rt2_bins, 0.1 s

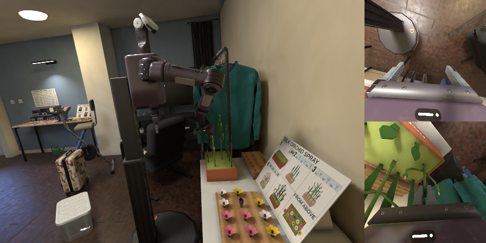R 419 16 186, 39 25 -88, -54 84 0, 9. L 46 365 209, 0 0 -100, 0 100 0, 110. Base. Camera 101 -1103 614, 11 97 -24, 99 -14 -10

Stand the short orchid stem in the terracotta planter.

0 128 128 128 128 128 128 185 128 128 128 128 128 128 0 128 128 128
